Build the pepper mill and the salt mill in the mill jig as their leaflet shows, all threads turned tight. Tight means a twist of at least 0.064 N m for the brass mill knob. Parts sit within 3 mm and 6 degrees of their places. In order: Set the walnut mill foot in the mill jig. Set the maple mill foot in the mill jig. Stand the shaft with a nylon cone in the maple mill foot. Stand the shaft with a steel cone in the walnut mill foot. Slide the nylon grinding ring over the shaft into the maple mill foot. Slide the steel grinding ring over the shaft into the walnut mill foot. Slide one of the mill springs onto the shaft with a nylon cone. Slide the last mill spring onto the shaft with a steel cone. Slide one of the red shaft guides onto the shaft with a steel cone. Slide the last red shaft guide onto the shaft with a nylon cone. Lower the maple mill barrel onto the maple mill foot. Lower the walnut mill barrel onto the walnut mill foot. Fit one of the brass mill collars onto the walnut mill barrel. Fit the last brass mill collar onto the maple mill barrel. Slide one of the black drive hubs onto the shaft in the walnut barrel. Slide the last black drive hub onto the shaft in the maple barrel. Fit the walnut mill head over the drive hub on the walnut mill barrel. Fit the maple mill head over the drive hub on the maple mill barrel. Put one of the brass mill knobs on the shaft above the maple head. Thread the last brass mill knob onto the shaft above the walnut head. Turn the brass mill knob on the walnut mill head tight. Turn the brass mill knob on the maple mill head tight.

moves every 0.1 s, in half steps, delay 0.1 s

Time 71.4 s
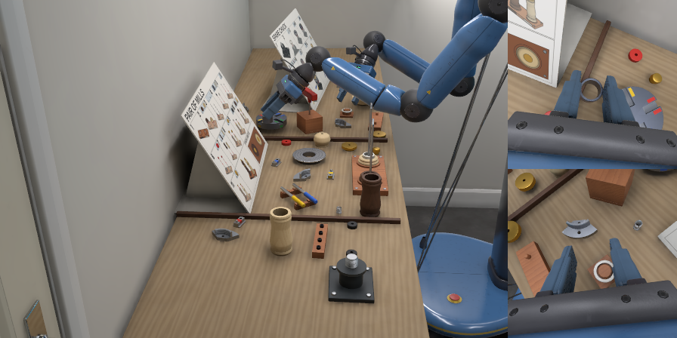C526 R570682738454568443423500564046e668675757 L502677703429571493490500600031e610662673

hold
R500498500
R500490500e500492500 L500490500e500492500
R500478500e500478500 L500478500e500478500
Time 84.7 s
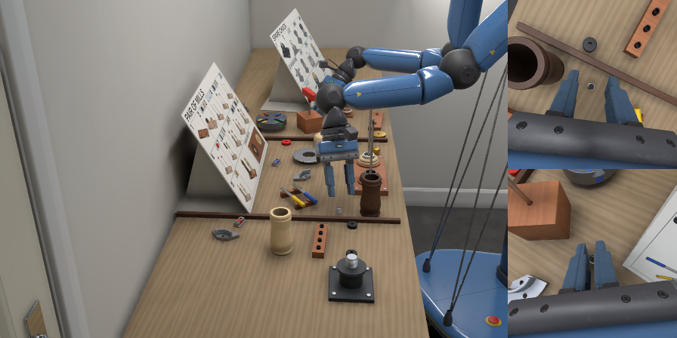C526 R545692740437571467453500588012e654642727 L545683582507589455401500486037e620617616

hold
hold
R501474497
R503448489
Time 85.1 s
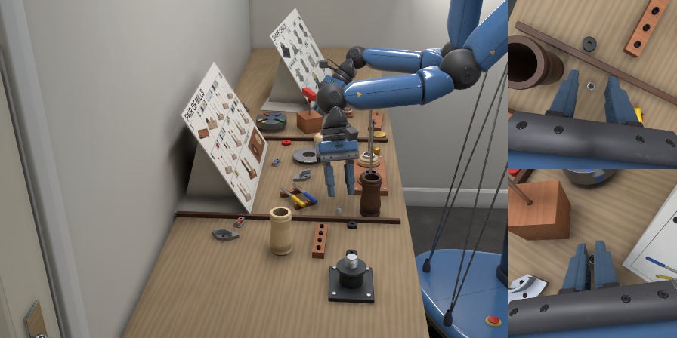C526 R545692740437571467453500588012e654642727 L545683582506589455401500486037e620618616

R512440459500494500500
R522442430500486500500
R528444409498482501500
R530446398497480499500
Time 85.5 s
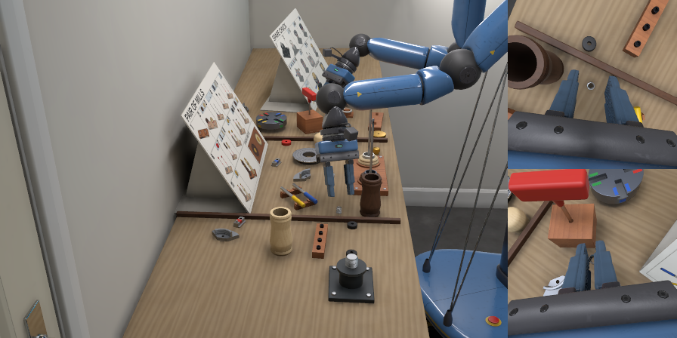C526 R548679729440571463447499585012e658642725 L545683582506589455401500487037e620618616

R531448395497480499500
R529446396500480500500
R528448395500478500500
R527448393498478501500
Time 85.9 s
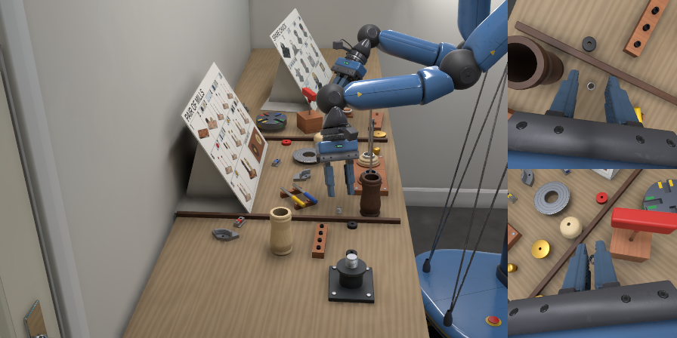C526 R555667706446571455436499576012e664641725 L545683582506589455401500487037e620618616

R527448393498480501500
R527448393499480498500
R524448392497478499500
R524448392498478501500
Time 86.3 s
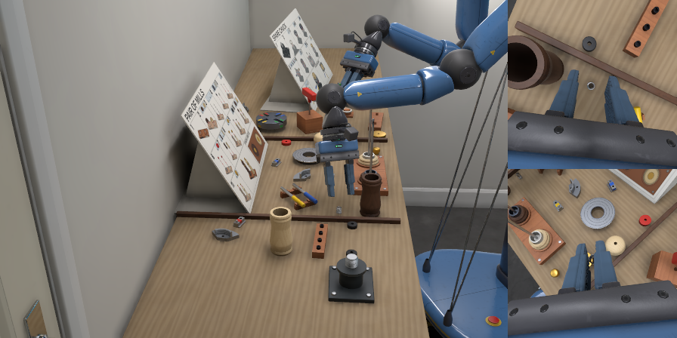C526 R561656683453571447425500566012e663642728 L545683582506589455401500487037e620618616

R526448394500480500500
R525448397499480498500
R522456411499482498500
R517466430498486501500
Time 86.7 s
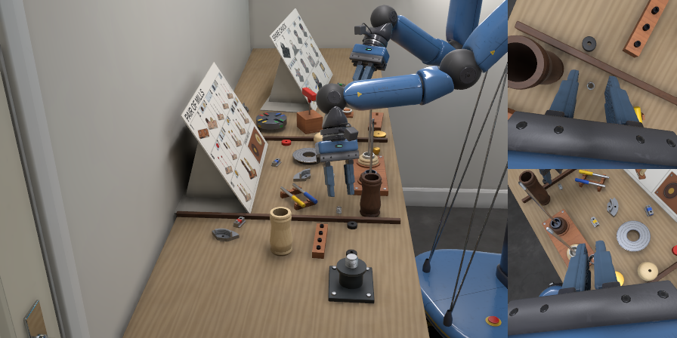C526 R567645661462571441416500554012e654642726 L545683582506589455401500487037e620618616

R510480460498492501500
hold
hold
hold
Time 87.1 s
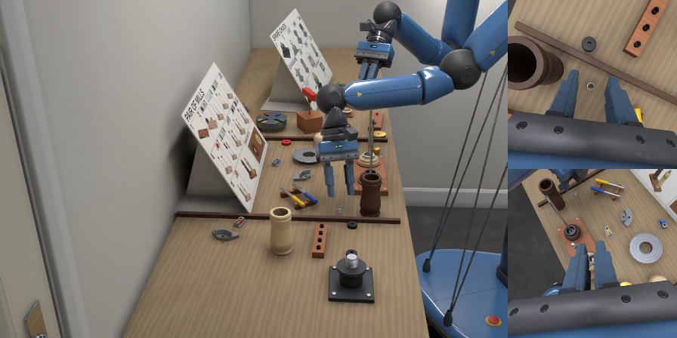C526 R569641653465570439413500550012e649642723 L545683582506589455401500487037e620618616

hold
hold
R504500476
R512502455
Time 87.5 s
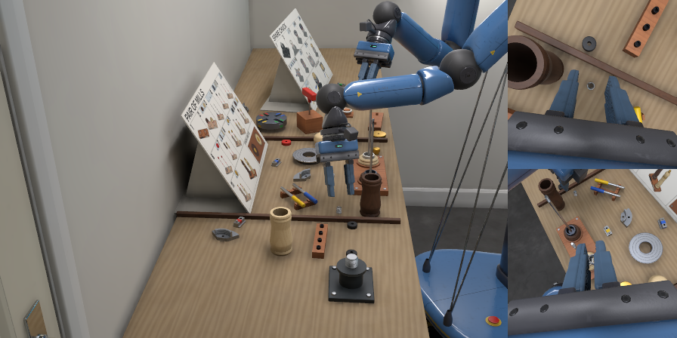C526 R568641653465570438413500550012e649642723 L545683582506589455401500487037e620618616

R514502447
R512504452
R508508471
R503514489 L500502500500498500488
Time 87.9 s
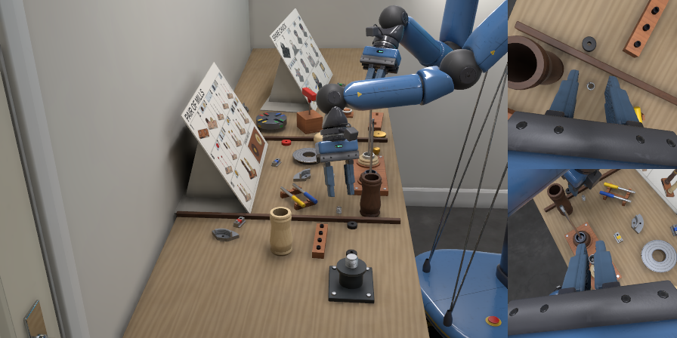C526 R571643642465571439413500550012e647641720 L545683582506589455401500487037e620618616

R502522499 L498522501
R501532502 L496542500
R501552502 L497544499
R500572500 L499536498
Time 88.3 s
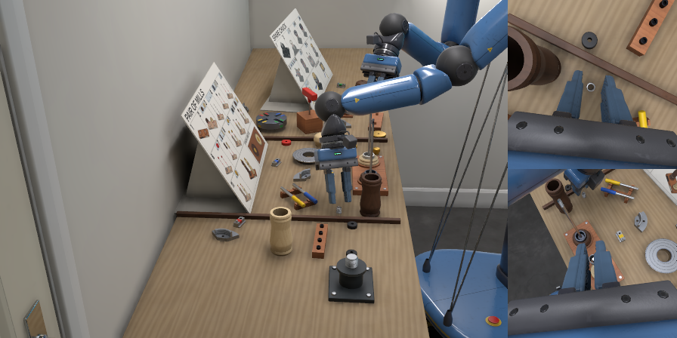C526 R571649642465570438413500550012e649642721 L545689582507589455401501486025e618615616

R500582500 L502520499
R500584500500500500500 L501504502501502502481
R501584502 L499500503
R501580502 L500500500500500500500
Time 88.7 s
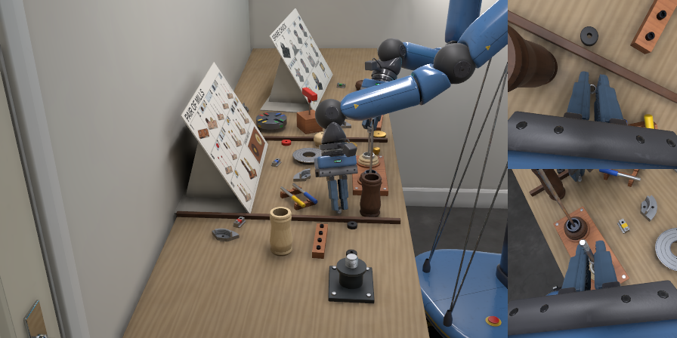C526 R571667642465571438413500549012e653642725 L545693582506589455401500486013e616614616

R501570502
R500556500
R500536500
R502518499
